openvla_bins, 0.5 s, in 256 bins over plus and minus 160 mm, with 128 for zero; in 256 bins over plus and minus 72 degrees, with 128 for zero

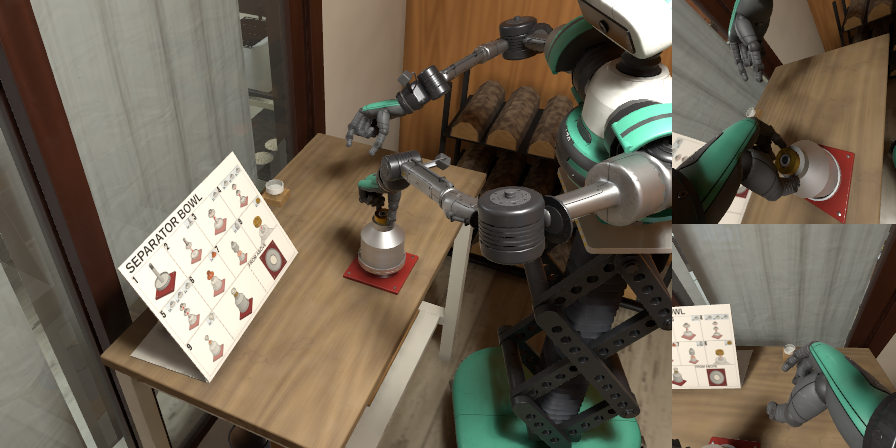R 61 -187 1519, -38 92 10, -78 -38 49, 34, tips 16 13 124, 16 80 126, 6 43 74, -10 40 66, -21 39 59. L 108 -23 1422, 2 78 62, 35 58 -74, 28, tips 15 -17 125, 15 -77 126, 6 -43 74, -10 -41 64, -22 -40 58. Base. Camera 1846, -2 -78 -63

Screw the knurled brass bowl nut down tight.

128 128 128 128 128 128 90 128 128 128 128 128 128 128 128 128 128 128 128 128 128 128 128 127 129 127 65 78 74 128 128 128 128 129 128 128 128 128 128 128 130 129 129 130 128 128 128
